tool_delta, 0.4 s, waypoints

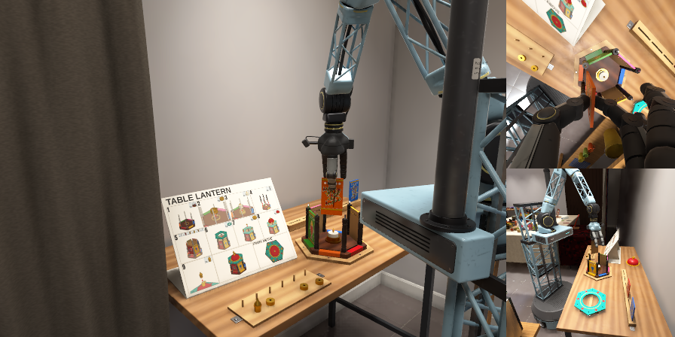R 264 307 1168, 3 100 9, 29 -9 95, 0, tips 0 -12 175, 30 95 177, 0 11 177, -30 95 176. Base. Camera 1377, 0 21 98, 100 2 0

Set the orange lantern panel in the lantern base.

R501478539501499505501t500509496i500500500m500486494r500500500 B500500500
